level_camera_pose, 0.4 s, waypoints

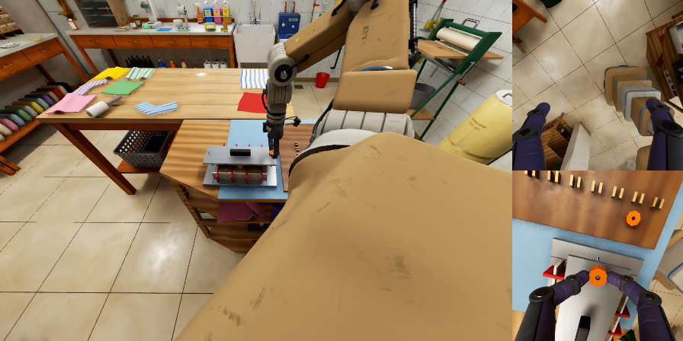R 64 462 478, 0 100 0, 17 0 -98, 20, tips 0 -18 145, 0 18 146. L -441 225 -211, 0 100 0, 50 0 87, 126, tips 0 75 146, 0 -74 147. Base. Head -60 50. Camera 565, 0 77 64, 100 0 0
R516615369500600500517500402020t500500500i500500500 L390556197500600500550500587126t500500500i500500500 B500500500 E500500

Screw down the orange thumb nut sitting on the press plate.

R516615369501600500432500427006t500517493i500475489
